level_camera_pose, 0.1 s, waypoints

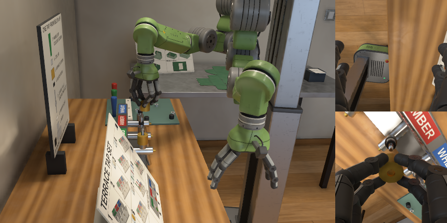R -64 436 1107, 0 100 0, -84 0 55, 7, tips 19 -11 145, 18 12 145, -18 15 146, -18 -16 146. L 204 460 673, 0 100 0, -100 0 -7, 126, tips 18 74 147, 18 -74 147, -18 -74 147, -18 74 147. Base. Camera 648, 2 39 92, 100 -4 0
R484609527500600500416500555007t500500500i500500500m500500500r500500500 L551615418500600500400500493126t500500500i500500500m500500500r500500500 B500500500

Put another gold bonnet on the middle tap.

R483610526500600501417500555000t498509496i503483492m503478489r502522490
